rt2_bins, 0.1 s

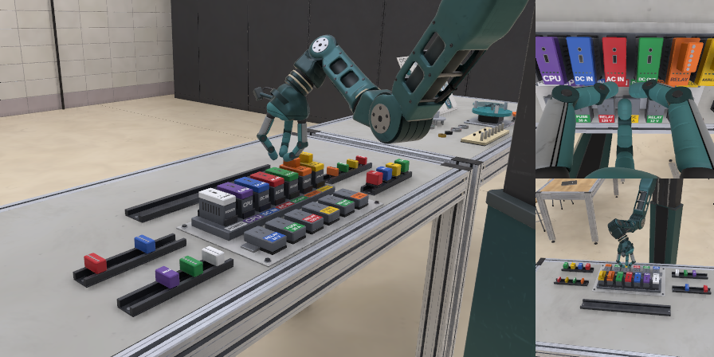R 538 176 937, 11 8 -99, 8 -99 -7, 15, tips 0 -18 149, 13 8 148, -12 7 148. Base. Camera -531 512 1245, 91 -26 -31, -27 -96 2

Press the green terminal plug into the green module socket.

0 114 140 128 128 126 128 215 128 119 132 139 135 134 116 135 134 128 128 128
